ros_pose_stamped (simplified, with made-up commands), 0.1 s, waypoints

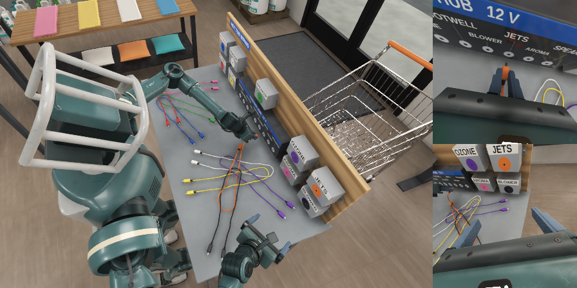R 433 -264 1051, 75 34 -57, 42 -91 1, 110. L 605 187 912, 65 0 -76, 0 -100 0, 14. Base. Camera 194 -403 1824, 20 54 -82, 94 -34 1
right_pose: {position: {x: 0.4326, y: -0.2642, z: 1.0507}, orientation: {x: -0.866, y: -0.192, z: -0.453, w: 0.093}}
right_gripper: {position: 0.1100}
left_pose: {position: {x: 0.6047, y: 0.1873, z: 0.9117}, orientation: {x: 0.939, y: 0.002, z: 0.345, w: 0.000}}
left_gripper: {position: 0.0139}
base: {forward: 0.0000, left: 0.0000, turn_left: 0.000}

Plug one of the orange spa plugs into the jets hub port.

right_pose: {position: {x: 0.4335, y: -0.2636, z: 1.0508}, orientation: {x: -0.865, y: -0.196, z: -0.452, w: 0.091}}
left_pose: {position: {x: 0.6259, y: 0.1860, z: 0.9096}, orientation: {x: 0.929, y: -0.003, z: 0.369, w: 0.000}}
left_gripper: {position: 0.0000}
base: {forward: -0.0006, left: 0.0003, turn_left: -0.001}
